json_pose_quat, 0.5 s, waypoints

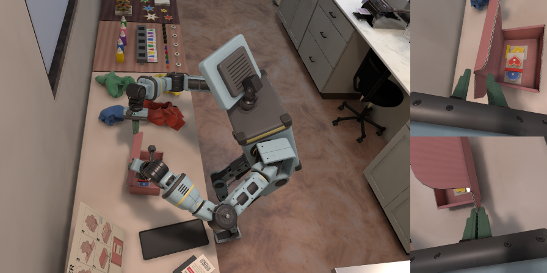R 613 -102 177, 7 38 -92, 98 -21 -2, 2. L 638 145 232, 35 -63 -69, -81 17 -57, 30. Base. Camera 673 952 1382, -25 -61 -75, -97 23 13
{"right": {"position": [0.613, -0.102, 0.177], "rotation": [0.128, -0.764, -0.615, -0.146], "gripper": 0.002}, "left": {"position": [0.638, 0.145, 0.232], "rotation": [0.032, 0.512, -0.763, 0.393], "gripper": 0.030}, "base": [0.000, 0.000, 0.000]}

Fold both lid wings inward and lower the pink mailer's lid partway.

{"right": {"position": [0.613, -0.102, 0.175], "rotation": [0.128, -0.764, -0.615, -0.144], "gripper": 0.000}, "left": {"position": [0.659, 0.176, 0.223], "rotation": [0.130, 0.600, -0.766, 0.192]}}
